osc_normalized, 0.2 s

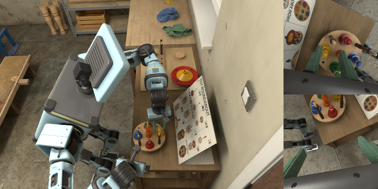R 412 -280 255, 4 54 -84, 100 -9 -1, 110. L 498 -60 200, 5 -20 -98, -96 -28 1, 36. Base. Camera 550 -625 1190, -14 61 -78, 99 14 -6

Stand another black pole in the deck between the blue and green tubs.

[0.000, 0.000, 0.000, 0.000, 0.000, 0.000, -1.00, -0.021, 0.265, 0.049, 0.000, -0.003, 0.047, 0.35, 0.000, 0.000, 0.000]
